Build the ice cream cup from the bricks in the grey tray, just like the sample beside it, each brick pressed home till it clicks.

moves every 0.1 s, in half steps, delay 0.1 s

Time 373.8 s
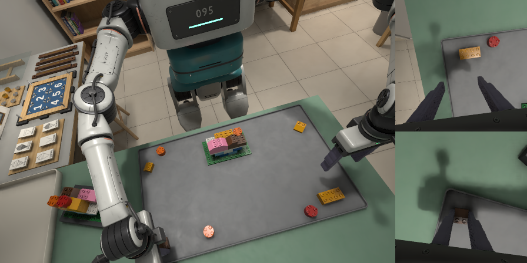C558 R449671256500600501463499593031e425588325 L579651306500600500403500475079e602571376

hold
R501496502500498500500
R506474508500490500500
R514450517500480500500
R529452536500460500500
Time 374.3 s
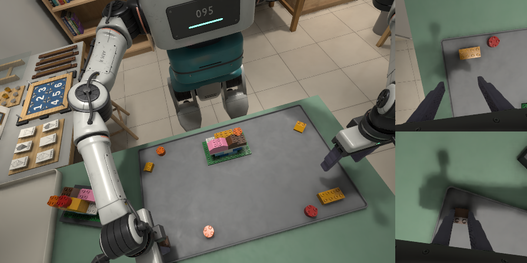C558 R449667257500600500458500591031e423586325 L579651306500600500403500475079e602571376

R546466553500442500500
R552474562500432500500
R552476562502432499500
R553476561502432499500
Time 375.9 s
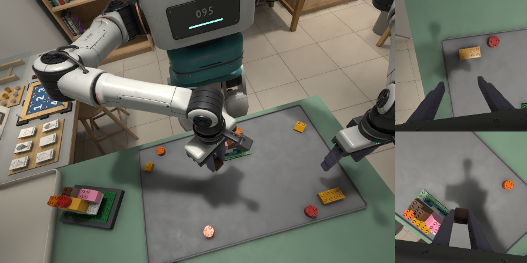C558 R493643309500600499436499424031e420566327 L579651306500600500403500475079e602571376

R550494560503432501500
R552500562502432499500
R552500559502434499500
R550504556502436499500
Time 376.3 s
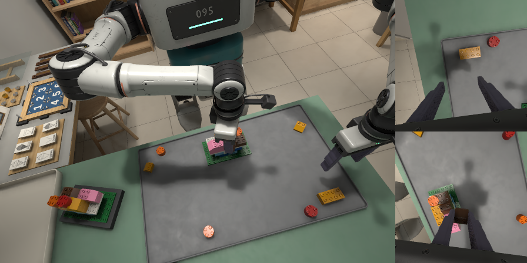C558 R504642322500600500482500402031e429565327 L579651306500600500403500475079e602571376

R545510552502442499500
R530518537500460500500
R519522521499476498500
R508516509
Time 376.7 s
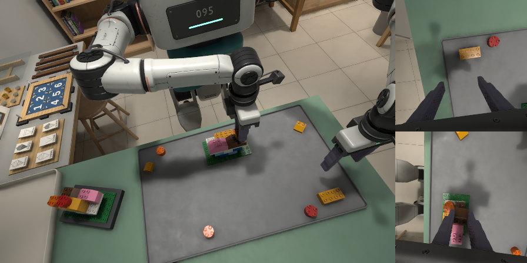C558 R513645332499600500519500402031e438567327 L579651306500600500403500475079e602571376

R501506502502498499500
hold
R500500500500500500500
R500502500
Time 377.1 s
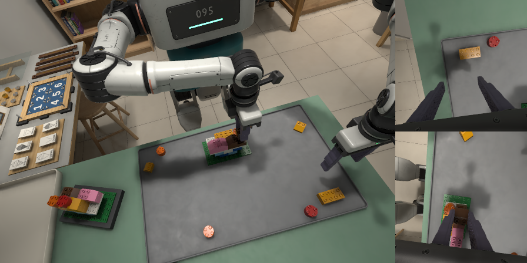C558 R513646333500600501522501402031e439569327 L579651306500600500403500475079e602571376

R500510500
R497520499
R497522499
R496518498e500500500
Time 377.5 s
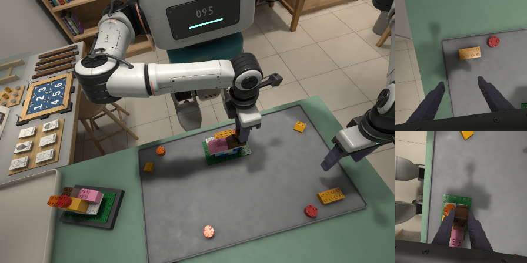C558 R513649333500600500522500402031e439570327 L579651306500600500403500475079e602571376

R497514499e503498501
R498510501e500500500
R498508501e500502500
R500508500e502508499
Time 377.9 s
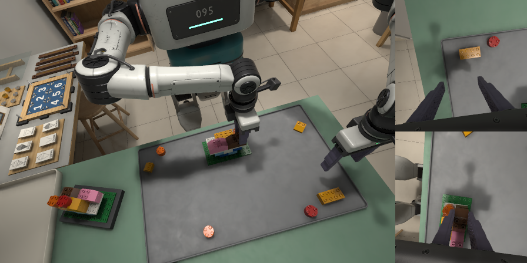C558 R512652333500600500522500402031e439570327 L579651306500600500403500475079e602571376

R500510500
R500514500
R500520500
R498522501
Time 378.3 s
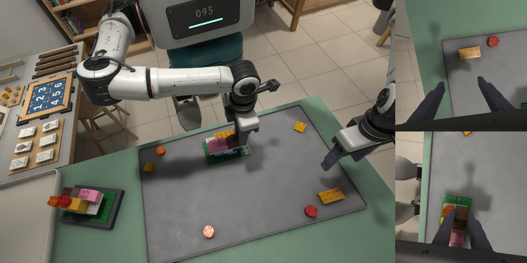C558 R512653332500600500522500402031e439571326 L579651306500600500403500475079e602571376

R498522501
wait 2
R500512500
R500504500501500502514
R500502500
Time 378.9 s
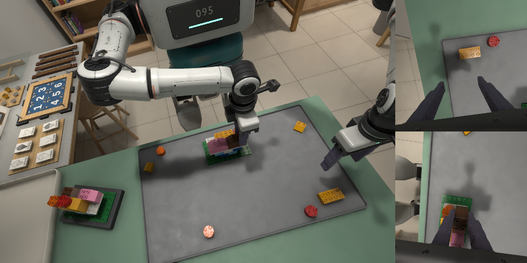C558 R512653332500600500522500402031e439572326 L579651306500600500403500475079e602571376

R500502500500500500500
hold
R499494498500500500503 L498502497
R496470498 L492514474
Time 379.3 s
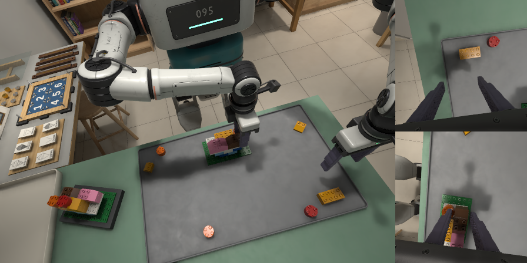C558 R512654332500600500522500402048e439572327 L579651306500600500403500474079e602571376

R489448491 L487528449
R462454465500504500500 L483538429
R435470440500506500500 L483544422
R419486427500508500500 L487542441
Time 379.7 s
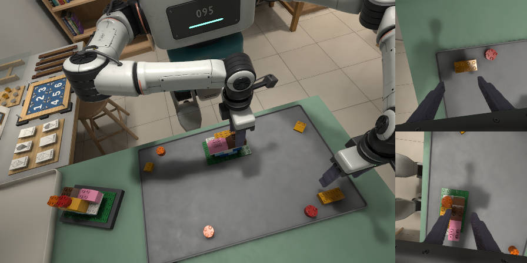C558 R507645327500600500520500402048e434568327 L576657294500600500403500474079e593576368

R414496423500508500500 L492538467
R412500424500508500500 L499522484
R414502423500508500500
R414508423501508502500e445504511
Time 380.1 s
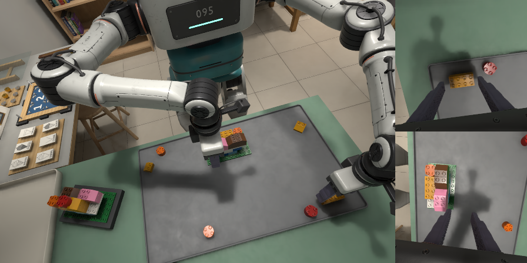C558 R488643310501600500514500401048e417568327 L574664287500600500403500474079e583583361

R415514425499510503500 Le497494499
R417518424498510501500
R417520424500508500500
R416520426500508500500
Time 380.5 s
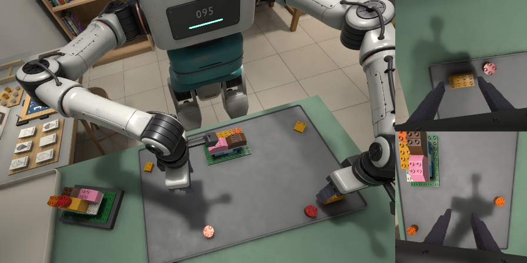C558 R470647293500600500508500400048e405571329 L574664287500600500403500475079e583582361

R421520430498506501500
R436516442498506501500
R452512458
R474506476498502501500
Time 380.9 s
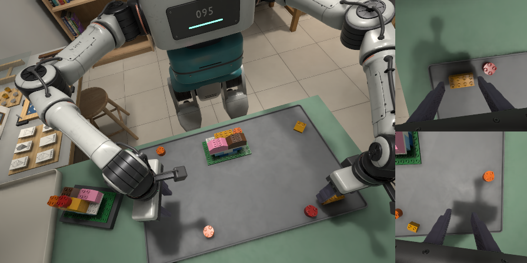C558 R454650280500600501503501400048e400574331 L574664287500600500403500475079e583582361

R492502491
hold
hold
L498514501
L497528502
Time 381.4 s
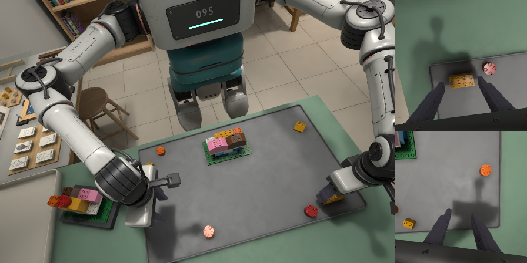C558 R452651277500600500502500400048e400575331 L574664287500600500403500474079e583582361

L498534501
L500530500
L500518500
hold
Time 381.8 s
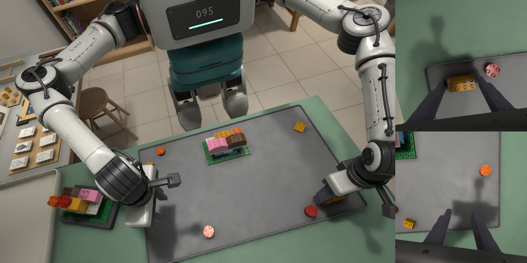C558 R452651277500600500502500400048e400575331 L574670287500600500403500475079e582586360

hold
hold
L500500500500498500460
L500500500500498500460
L500500500500500500460
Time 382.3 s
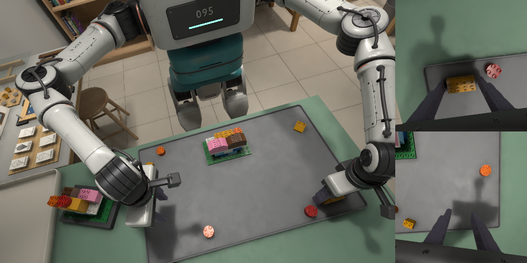C558 R452651278500600500502500400048e400575331 L574671287500600500404500474079e582586360

hold
L500500500500500500460
L500500500500500500490
L497484502500500500490e502482499
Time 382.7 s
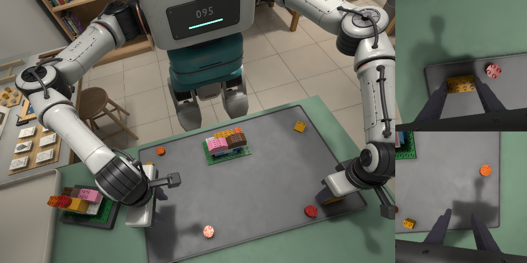C558 R452651278500600500502500400048e400575331 L574671287500600500403500474062e582586360

L490456507500500500490
L470438520
L442440542503502501500
L420448557503502501500
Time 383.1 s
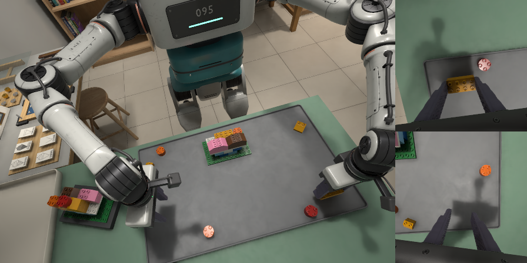C558 R452651277500600500502500400048e400575331 L569661291500600499403500474062e585580362

L407456563e517454518
L404462565501502502500
L405464567
L404462565
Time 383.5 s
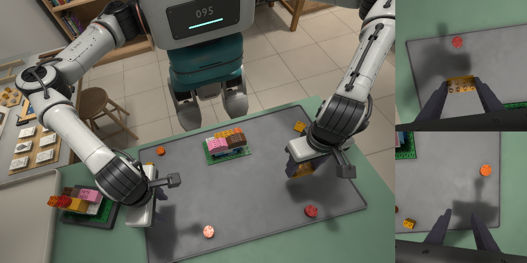C558 R452651278500600500502500400048e400575331 L549652304500600499403500476062e589570366

L402462566501502502500e481464496
L402466566
L402470566
L402478566503502501500
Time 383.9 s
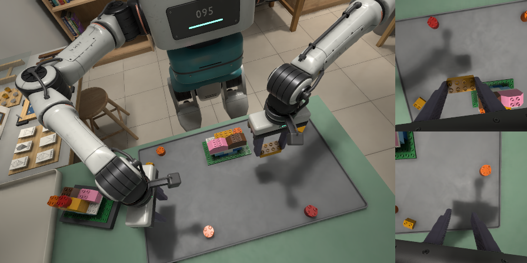C558 R452651278500600500502500400048e400575331 L528644318500600499403500476062e586563366

L402490566
L404500565e448482480
L410506564501502502500
L430512550
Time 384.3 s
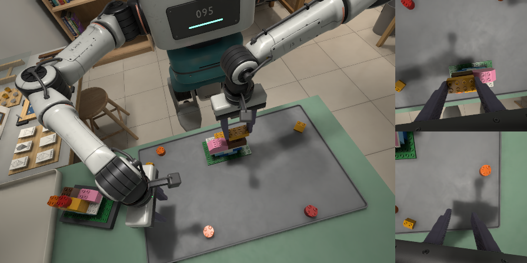C558 R452651277500600500502500400048e400575331 L507642333501600500403501477062e576558361

L457522529
L479522512
L493512504
hold
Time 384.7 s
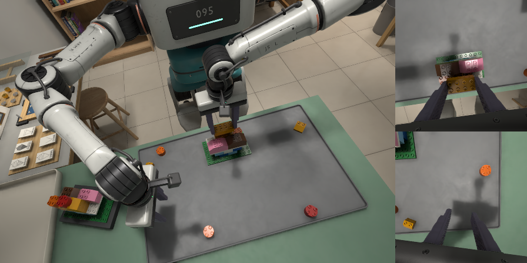C558 R452651277500600500502500400048e400575331 L499646339500600500402500478062e569559358

hold
hold
L501510497
L502520496
L502522496
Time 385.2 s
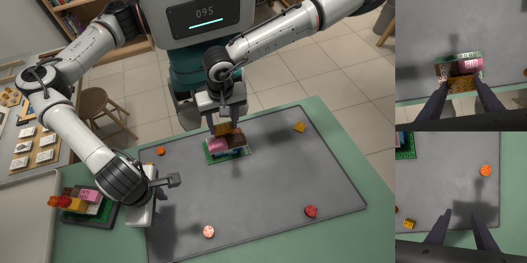C558 R452651278500600500502500400048e400575331 L499647338500600500402500478062e569560358

L502518496
L501514497
L500510500
L500508500
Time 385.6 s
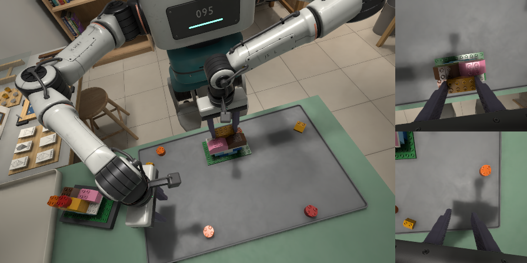C558 R452651278500600500502500400048e400575331 L499651338500600500402500478062e568562357

L500508500
L500512500
L500520500499500498500
L501528502
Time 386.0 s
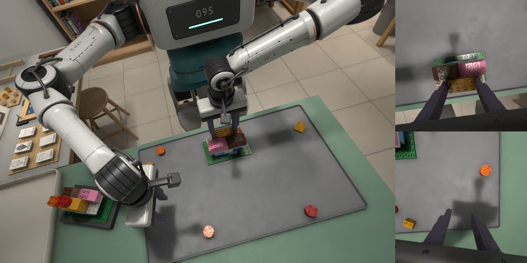C558 R452651278500600500502500400048e400575331 L499652338500600500402500478062e568563357

L501534502500500500500e498510497
L501532502e498510497
Le498512497
hold
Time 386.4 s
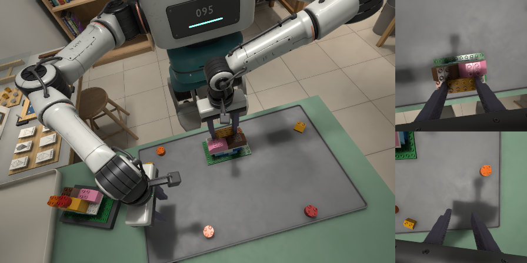C558 R452651278500600500502500400048e400575331 L499653338500600499402500478062e568562357

hold
L501518502
L500506500503500501514
L500504500
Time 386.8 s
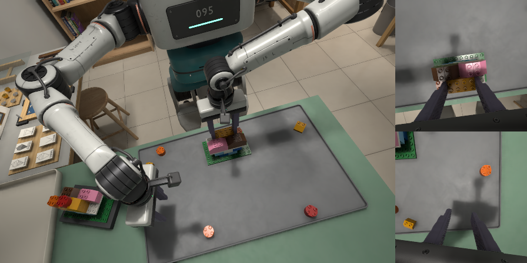C558 R452651278500600500502500400048e400575331 L499653338500600499402500478062e568562357

L500502500500500500500
hold
hold
hold
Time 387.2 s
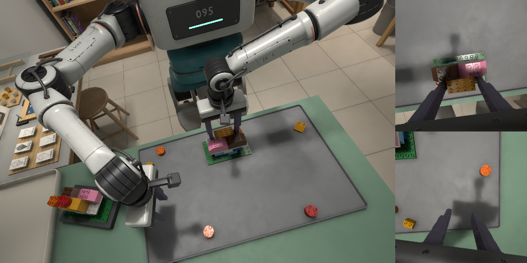C558 R452651277500600500502500400048e400575331 L499653338500600500402500478076e568562357

R504502499 L500496500500500500471
R527510489 L503470501
R554518476 L514446503500504500500
R578524466499500498500 L552452508500518500500
R593530459 L592472515500532500500e586488541
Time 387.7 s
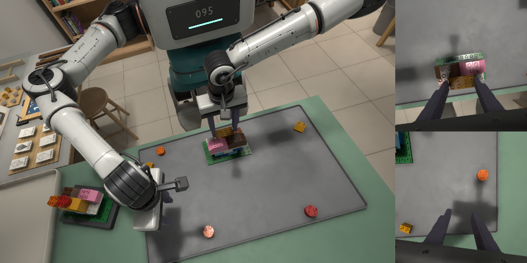C558 R458653275500600500502500400048e406576328 L500647338500600499402500479049e570560359

R596532456 L612490518501538502500e602498554
R590530458 L616498518502540499500e601508560
R563532472499500498500 L617506519502540499500e597516567
R535532484 L617510519502540499500e589518575
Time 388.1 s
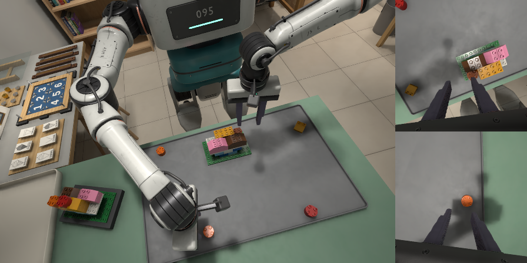C558 R478659266501600501502501400048e432583325 L522643342500600499400500506047e590559370

R513520491 L614516519501540497500
R505506497 L613522517501540497500
L612524518501538497500
L607522519502536499500
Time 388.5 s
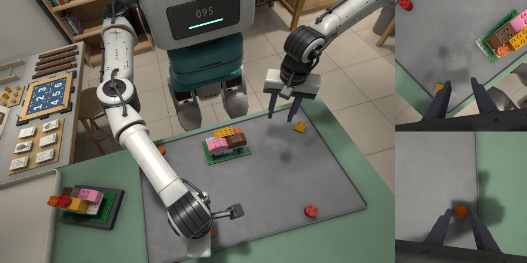C558 R482664264501600500502500400048e440586326 L548647346500600500406500535047e609565388

L589518514500532500500e537518572
L567514510499524498500e524512554
L535506505501514497500
L511502502501504497500
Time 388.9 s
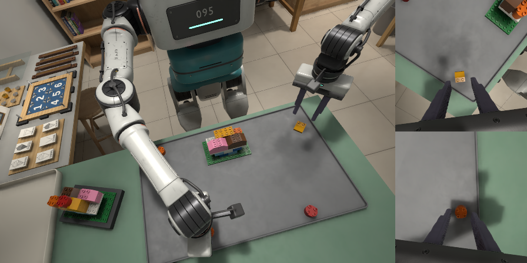C558 R482664264501600500502500400048e440586326 L567651349499600500417500556047e618570404

hold
hold
R500514500
R500528500
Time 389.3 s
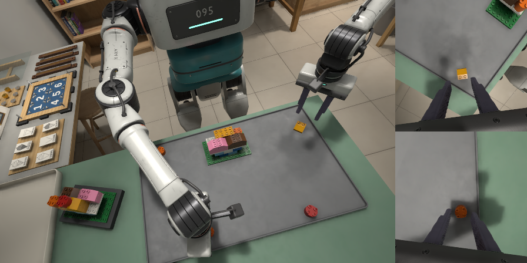C558 R482664264501600500502500400048e440586326 L569651350500600500418500557047e618570405

R501534502499500503500
R500530500
R500518500
hold
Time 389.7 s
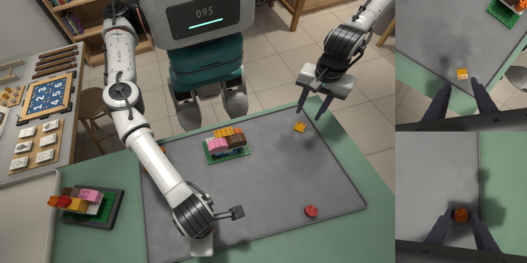C558 R482670264500600500502500400048e442590327 L569651350500600500418500557047e618570404

hold
R500500500500500500460
R500500500500500500460
R500500500500500500460
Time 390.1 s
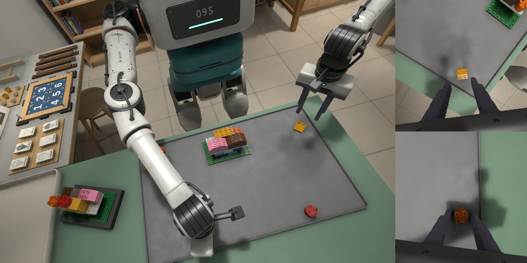C558 R482671264500600500502500400048e442590327 L569651350500600500418500557047e618570404

R500500500500500500461
hold
hold
R501496502
R494476509500498500500
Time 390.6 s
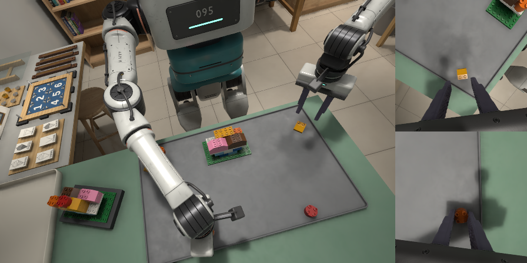C558 R482671264500600500502500400031e442590327 L569651350500600500418500557047e618570404

R483456521500494500500
R468462539502488499500
R457482558502482499500
R449492571502478499500
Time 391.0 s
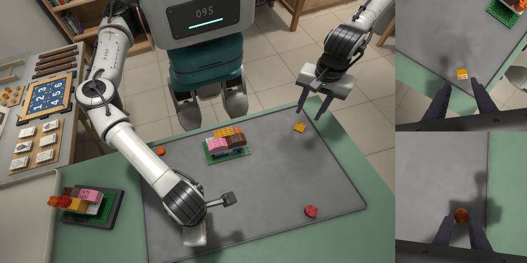C558 R478664271500600499509499400031e430584325 L569651350500600500418500557047e618570404

R441492584503474501500e393474517
R432492592503470501500e394472526
R430492596503470501500e397482534
R430492596503470501500e400492541
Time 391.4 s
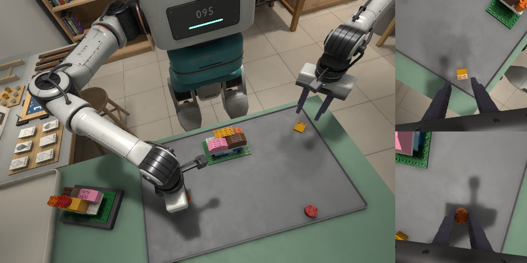C558 R464662289500600499529499404031e405578328 L569651350500600500418500557047e618570404

R430490596503468501500e411488546
R430492596503468501500e415490553
R430492596503470501500e420500560
R432492595501470502500e423504565
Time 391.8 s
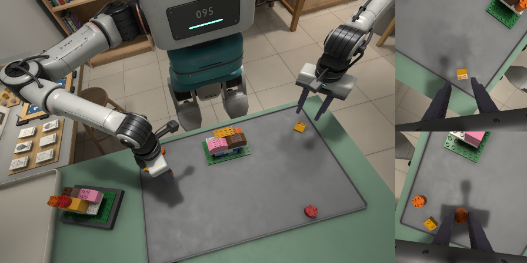C558 R449660309501600499550499414031e384576339 L569651350500600500418500557047e618571404

R434496588501472502500e430506567
R444500574504476502500
R462510550504482502500
R480516528501490502500
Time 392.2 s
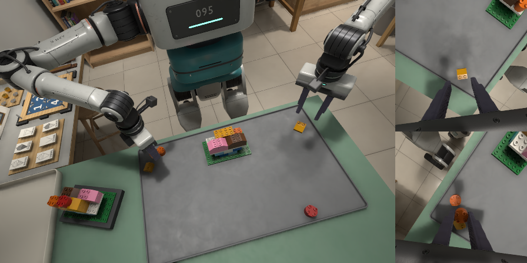C558 R436659327501600500566499425031e368577353 L569651350500600500418500557047e618570404

R492512513
hold
hold
R509502506500504500500
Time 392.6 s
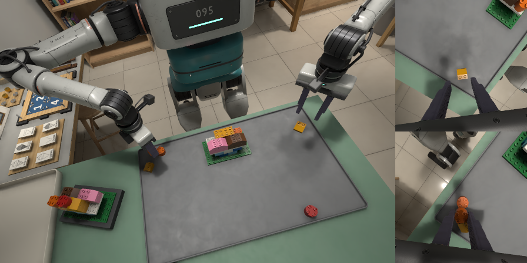C558 R434661330500600500568500427031e366579356 L569651350500600500418500557047e618570404

R517506515500508500500
R520508518500510500500
R520508518500510500500
R512510511
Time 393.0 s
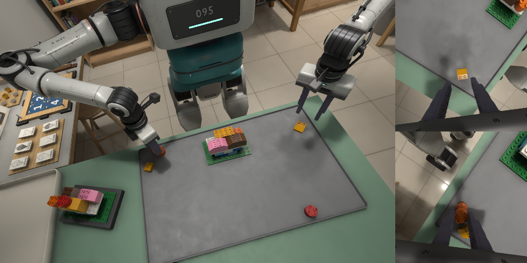C558 R438662333500600500563500423031e367579354 L569651350500600500418500557047e618570404

R505512504
R500512500502500499500
R500510500
R500512500
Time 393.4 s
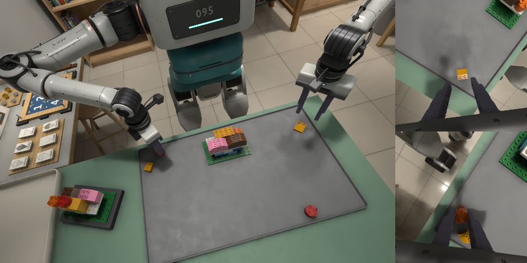C558 R439665333500600500562500422031e368580353 L569651350500600500418500557047e618570404

R500514500
R500520500
R500522500
hold
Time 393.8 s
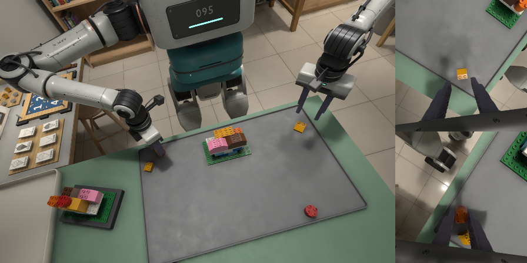C558 R439666334500600500562500422031e368580353 L569651350500600500418500557047e618570404

hold
R507484500500502500500
R520448501500506500500
R551426504500516500500e537464465
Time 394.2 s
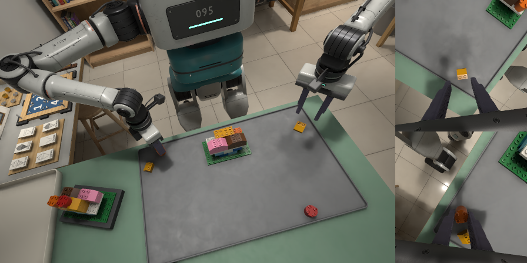C558 R440663333500600500561500421031e369580352 L569651349500600500418500557047e618570404

R582428510500524500500e560454442
R596434510500528500500
R598438509502530499500
R599440510502530499500
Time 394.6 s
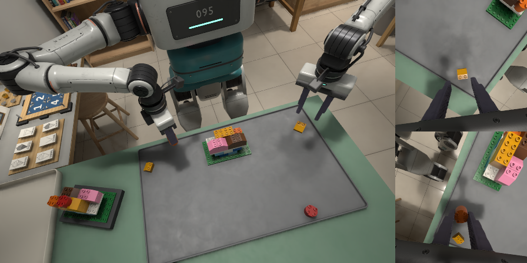C558 R457648335500600500546500411031e381571342 L569651350500600500418500557047e618570404

R600442509499530498500
R608460509499532498500e605462462
R612480511502534499500e614470468
R614492512501536497500
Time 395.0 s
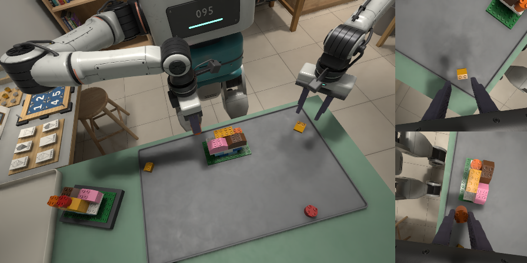C558 R480637338499600500523500403031e403563332 L569651350500600500418501557047e618570404

R614498512499536498500
R608506509499532498500
R595512508499528498500
R564518505499520498500
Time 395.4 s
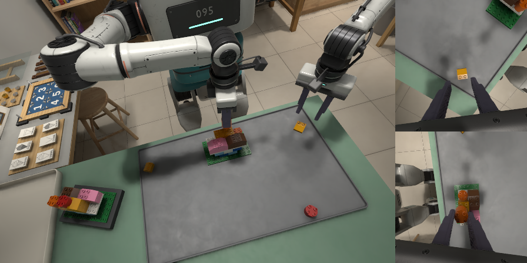C558 R504638340499600500498500400031e428560328 L569651350500600500418500557047e618570404

R534524501499510498500
R513518498501504497500
hold
R497500499499500498500
